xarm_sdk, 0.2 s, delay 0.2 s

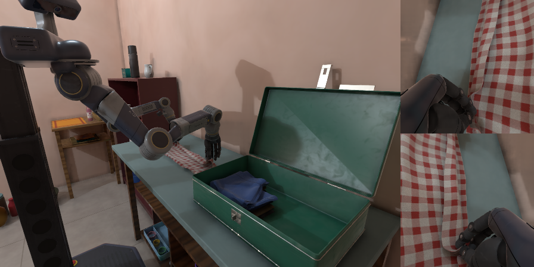R 571 -219 48, -15 -19 -97, 59 77 -24, 0, tips 16 47 121, 26 53 125, 4 54 125, -13 47 122, -28 50 109. L 579 148 48, -15 19 -97, -60 76 24, 0, tips 15 -51 120, 22 -55 125, 4 -52 124, -13 -49 121, -28 -52 109. Base. Camera 5 -975 450, 54 79 -28, 82 -57 -3
right.set_servo_cartesian([571.5, -219.4, 47.7, -165.8, 0.1, 142.5])
right.set_gripper_position(0)
right.move_thumb(15.6, 47.1, 121.4)
right.move_index(26.3, 52.9, 125.4)
right.move_middle(4.0, 53.8, 125.2)
right.move_ring(-12.8, 47.3, 121.9)
right.move_little(-27.9, 50.1, 109.5)
left.set_servo_cartesian([579.3, 148.5, 47.9, 166.1, 0.3, -141.6])
left.set_gripper_position(0)
left.move_thumb(15.2, -50.9, 120.1)
left.move_index(22.1, -54.9, 125.0)
left.move_middle(3.7, -52.1, 124.3)
left.move_ring(-12.6, -49.1, 121.4)
left.move_little(-27.8, -51.6, 108.9)
base.move(0.0, 0.0, 0.0)

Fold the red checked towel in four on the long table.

right.set_servo_cartesian([566.0, -218.9, 56.4, -166.6, 0.1, 142.5])
right.move_thumb(18.4, 67.1, 110.8)
right.move_index(20.2, 37.9, 118.6)
right.move_middle(4.7, 46.0, 121.3)
right.move_little(-27.8, 50.1, 109.5)
left.set_servo_cartesian([574.8, 148.1, 56.8, 166.8, 0.1, -141.6])
left.set_gripper_position(3)
left.move_thumb(18.3, -66.7, 111.8)
left.move_index(20.0, -40.0, 118.5)
left.move_middle(4.5, -46.0, 121.2)
left.move_ring(-12.6, -49.0, 121.4)
left.move_little(-27.8, -50.6, 108.9)
base.move(0.0, -0.1, 0.0)
